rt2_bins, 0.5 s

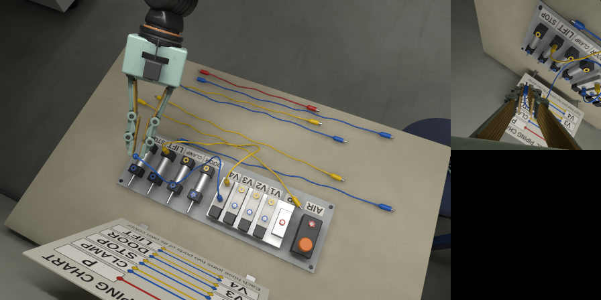R 991 677 208, 0 79 -61, -89 -28 -36, 12. Camera 647 814 839, 22 -31 -92, -90 -42 -8

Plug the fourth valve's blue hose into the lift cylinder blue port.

0 127 131 78 147 186 96 254
